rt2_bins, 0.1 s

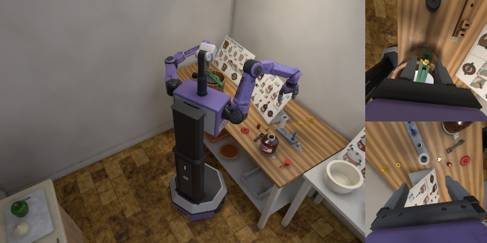R 470 -420 1095, 0 0 -100, -76 64 0, 94. L 606 315 1008, 0 0 -100, 92 -40 0, 47. Base. Camera -1021 -668 2335, 54 42 -73, 58 -81 -4

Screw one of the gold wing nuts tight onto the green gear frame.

0 128 128 128 128 128 128 0 127 128 128 128 128 172 128 128 128 128
